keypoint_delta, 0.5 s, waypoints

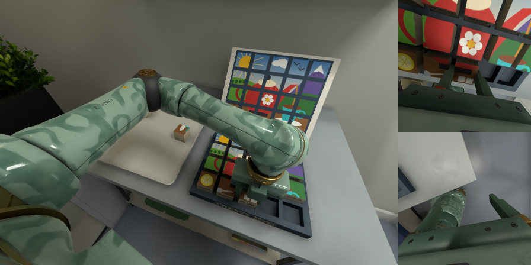R 366 372 -30, 0 100 0, 87 0 -50, 110. L 131 407 169, 0 100 -1, 94 0 -34, 44. Base. Head 30 45. Camera 451, 0 71 71, 100 0 0

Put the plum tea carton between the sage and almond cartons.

R500501500 L500503500514499492487499505
